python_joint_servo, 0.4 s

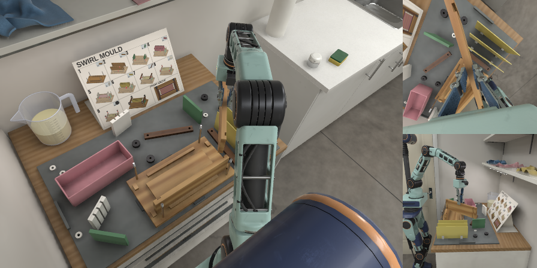R joints 30 30 -8 81 5 68 2, 480 -318 261, 1 0 -100, -65 -76 0, 17. Torso joints 447. Base. Camera -1 222 1052, 42 -39 -82, -60 -80 8
arm.servo_j([0.517, 0.530, -0.146, 1.415, 0.082, 1.194, 0.031])
arm.gripper.move(0.017)
torso.move(0.447)
base.move(0.000, 0.000, 0.000)

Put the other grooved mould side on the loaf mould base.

arm.servo_j([0.300, 0.376, -0.202, 1.624, 0.080, 1.147, 0.561])
arm.gripper.move(0.000)
